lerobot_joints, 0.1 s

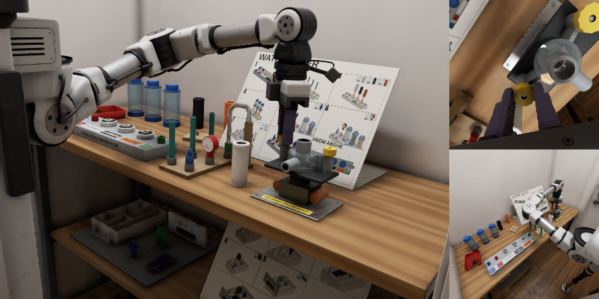R joints -13 106 76 100 72 100 129, 610 -311 127, 0 0 -100, -64 -77 0, 24. Torso joints 549. Base. Camera -128 -759 365, 73 61 -31, 65 -76 5
{"j1.pos": -12.6, "j2.pos": 105.7, "j3.pos": 76.1, "j4.pos": 100.1, "j5.pos": 71.8, "j6.pos": 100.4, "j7.pos": 128.6, "grip.pos": 22, "t1.pos": 548.7, "forward.pos": 0.0, "left.pos": 0.0, "turn_left.pos": 0.0}

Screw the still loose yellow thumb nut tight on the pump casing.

{"j1.pos": -12.6, "j2.pos": 104.9, "j3.pos": 75.4, "j4.pos": 100.3, "j5.pos": 72.4, "j6.pos": 101.1, "j7.pos": 143.4, "grip.pos": 31, "t1.pos": 549.1, "forward.pos": 0.0, "left.pos": -0.1, "turn_left.pos": 0.0}
